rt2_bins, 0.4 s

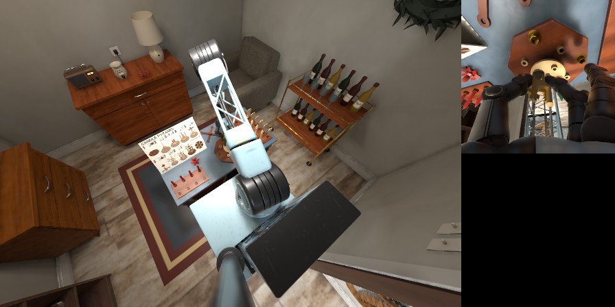R 625 -206 142, -27 11 -96, -38 -92 0, 19, tips 0 -20 175, 30 95 176, 0 22 177, -30 103 173. Camera -5 166 1150, 40 -28 -87, -57 -82 0

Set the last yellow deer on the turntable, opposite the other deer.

0 105 105 114 132 136 69 248 128 128 128 128 128 128 128 128 128 128 128 128
